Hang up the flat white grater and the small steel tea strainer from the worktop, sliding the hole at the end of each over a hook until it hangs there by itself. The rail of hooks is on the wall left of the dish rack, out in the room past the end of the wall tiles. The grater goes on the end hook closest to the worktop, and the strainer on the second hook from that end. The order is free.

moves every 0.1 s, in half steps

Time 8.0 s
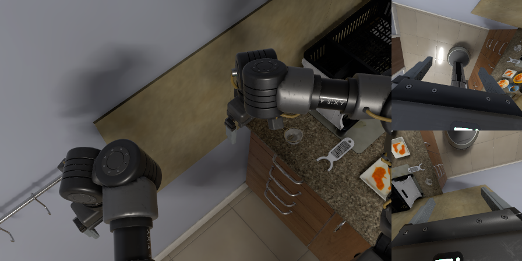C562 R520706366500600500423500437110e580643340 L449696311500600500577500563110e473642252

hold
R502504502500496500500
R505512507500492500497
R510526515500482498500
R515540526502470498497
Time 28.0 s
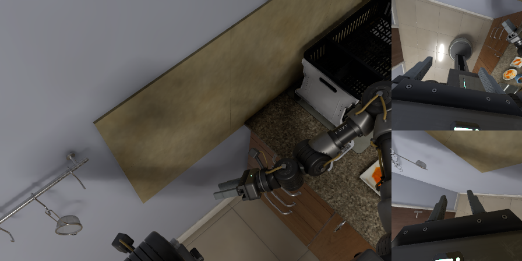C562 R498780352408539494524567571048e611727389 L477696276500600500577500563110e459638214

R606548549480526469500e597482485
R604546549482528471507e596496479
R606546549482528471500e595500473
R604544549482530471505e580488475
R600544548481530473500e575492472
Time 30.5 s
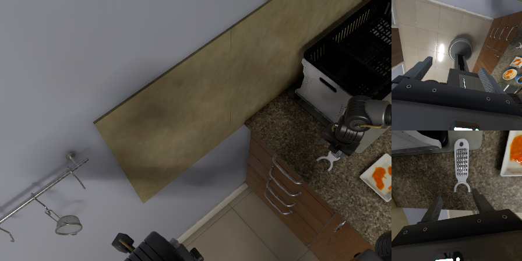C562 R602825406503599516574509434070e650725375 L477696276500600500577500563110e460638214

R562524535497532477500
R549518527496526481500
R534512517498518486500
R517506508
hold
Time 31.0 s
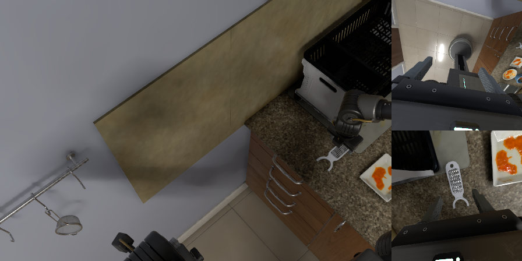C562 R611828410516598513563500423070e645726379 L477696276500600500577500563110e460638214

hold
hold
R502512502
R507528507
R514556512
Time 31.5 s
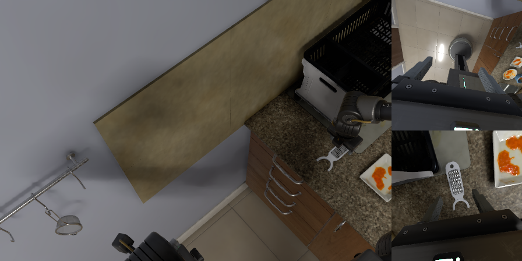C562 R612831411516598513564500423070e644727379 L477696276500600500577500563110e460638214

R518576517
R518580519
R514570516
R509554511
R505538505
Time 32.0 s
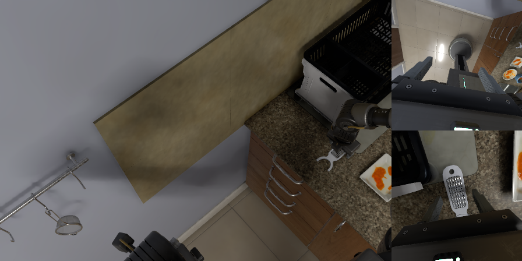C562 R615847415517598513564499423070e639735381 L477696276500600500577500563110e460638214

R504524503
R502514500e503514496
hold
hold
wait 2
R500500500500500500460
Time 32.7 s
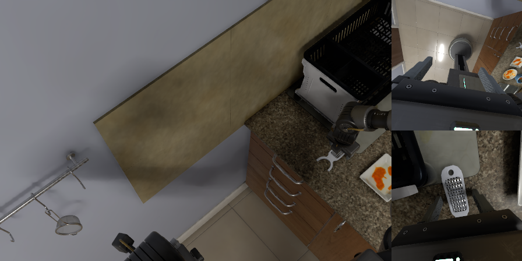C562 R616850415516598513564500423070e639738381 L477696276500600500577500563110e460638214

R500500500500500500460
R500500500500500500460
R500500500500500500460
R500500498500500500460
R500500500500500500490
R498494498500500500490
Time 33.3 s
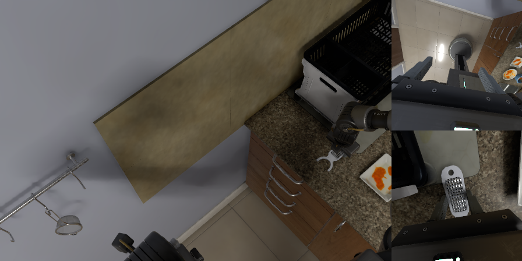C562 R616850415516598513564500423044e639738381 L477696276500600500577500563110e460638214

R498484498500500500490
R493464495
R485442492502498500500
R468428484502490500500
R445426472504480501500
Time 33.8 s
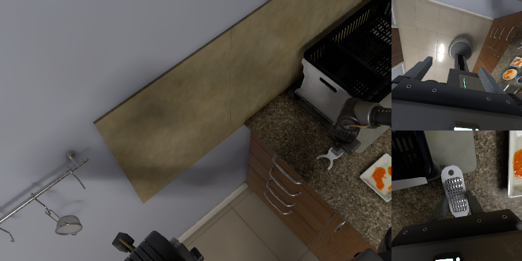C562 R613841413515598514565501424045e642733380 L477696276500600500577500563110e460638214

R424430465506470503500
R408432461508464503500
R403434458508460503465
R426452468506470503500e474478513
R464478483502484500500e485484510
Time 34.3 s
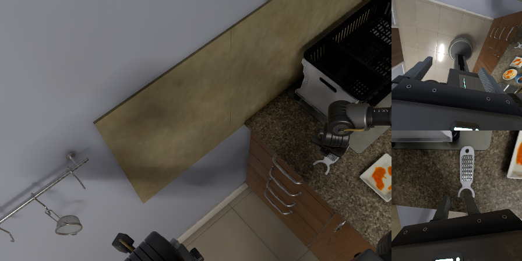C562 R593825405508597524583507445029e640728381 L477696276500600500577500563110e460638214

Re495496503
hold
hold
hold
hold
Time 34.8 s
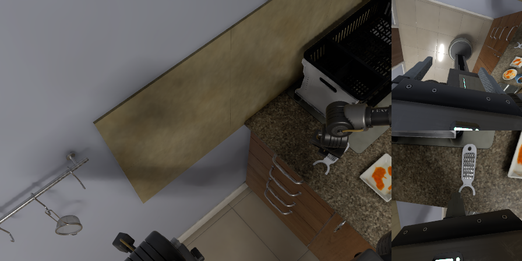C562 R593825404508597524584506446000e639727381 L478696276500600500577500563110e460638214

hold
R504502501500502500540
R512508504498506500540
R525516509498510500540
R533524513496514497540
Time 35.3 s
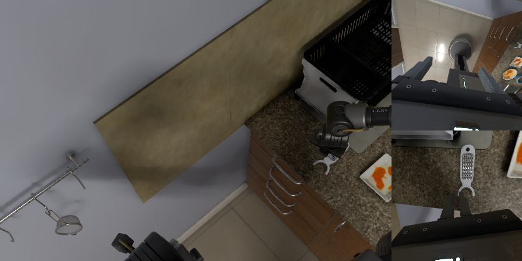C562 R595826405509597522582506444020e640728381 L477696276500600500577500563110e460638214

R538528515496516497540
R540530516494518497537
R543530514494518497500
R542530516496518497500
R539532513496516499500
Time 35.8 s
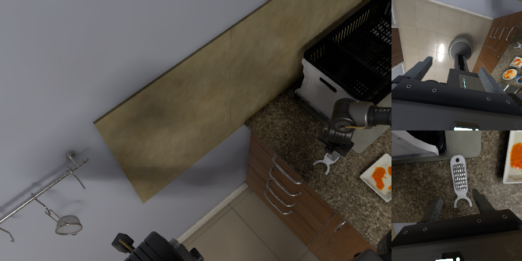C562 R604833409514598517574501433072e641731380 L477696276500600500577500563110e460638214

R536536515496514499500
R526540514498510500500
R518544513
R511544508
R507540505
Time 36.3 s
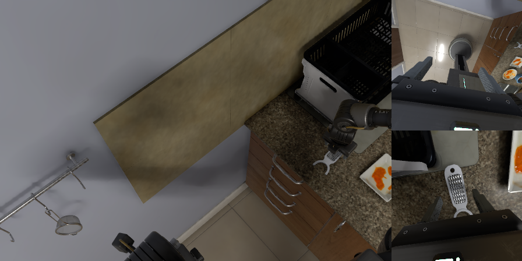C562 R610843412515598514569500427072e640735380 L477696276500600500577500563110e460638214

R505536505
R504532503
R502524502
R502516502
R500508502
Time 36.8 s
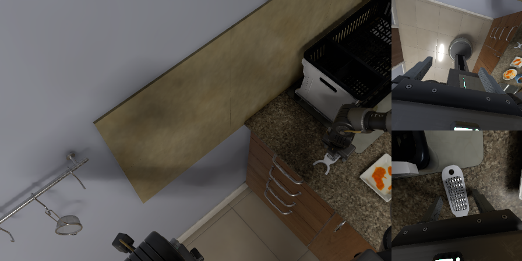C562 R611850413515598515569500427072e638738381 L477696276500600500577500563110e460638214

hold
hold
R500500500500500500460
R500500500500500500460
R500500500500500500460
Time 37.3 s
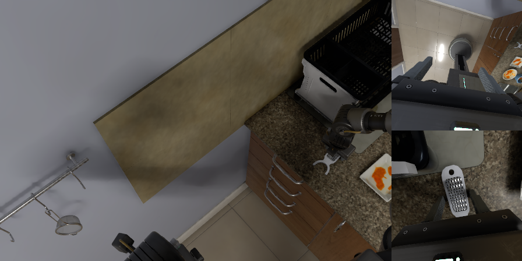C562 R611850413515598514569500428052e638739381 L477696276500600500577500563110e460638214

R500500498500500500460
R500500498500500500460
R500500500500500500490
R500498500500500500490
R498488498500500500490e500488502
R495472495
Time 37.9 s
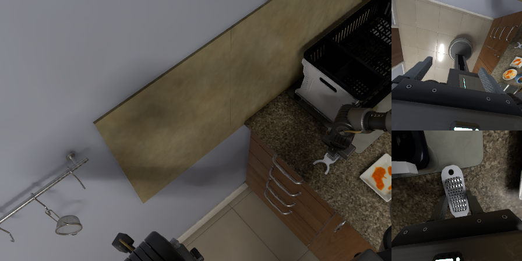C562 R611849412515598514569500428044e638738381 L477696276500600500577500563110e460638214

R487450492500498500500
R478432487500494500500
R453422475504484501500
R430424466506474503500
R411428460508466503500
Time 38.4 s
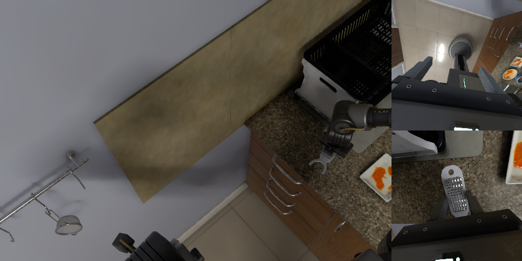C562 R601833407512597519577503436044e641731380 L478696276500600500577500563110e460638214

R403430456508462503500
R397432456508460503500e455472520
R397432454508460503500e446466525
R397432454508462503500
R397430454508462503500e424460526
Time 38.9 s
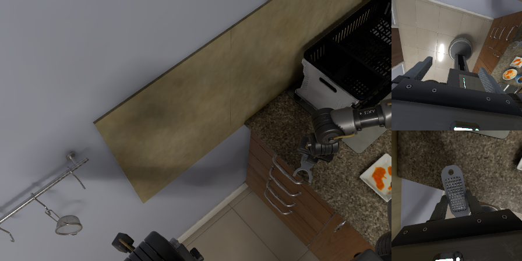C562 R577817397502596528593509464044e631725385 L477696276500600500577500563110e460638214

R397430454508460503500e414446523
R395430453508460503500e403436519
R398432452508460503500e402428511
R398432452508460503500e400430505
R398432452510460503500e400422496
